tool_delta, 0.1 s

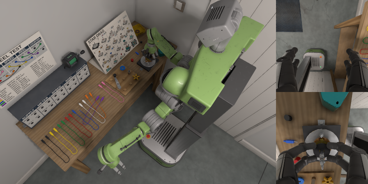R 145 1248 977, 0 100 0, 79 0 -62, 24, tips 19 -21 130, 18 19 129, -18 19 129, -18 -21 130. L -94 1157 166, 0 100 1, -79 -1 62, 126, tips 18 74 147, 18 -74 147, -18 -74 147, -18 74 147. Base. Camera 1309, 4 88 47, 100 -4 0

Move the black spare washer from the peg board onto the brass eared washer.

R501500512500500500498t500500500i500498499m500498499r500503499 L500500500 B500500500
